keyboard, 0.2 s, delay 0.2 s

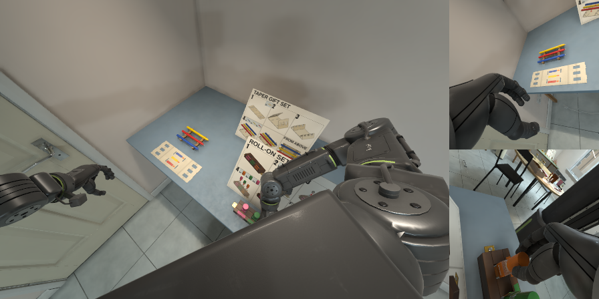R 175 659 99, 1 100 0, 5 0 -100, 16, tips 12 24 105, 21 52 105, 6 53 105, -8 36 47, -18 35 43. L -365 438 177, 0 100 0, 5 0 -100, 36, tips 13 -15 104, 20 -63 105, 6 -63 105, -8 -34 55, -18 -32 50. Base. Camera 758, 0 82 58, 100 0 0

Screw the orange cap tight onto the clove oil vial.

R> d1 r1 w1 e20 x15 thumb 1 0 0 middle 0 -1 -1 L> x1
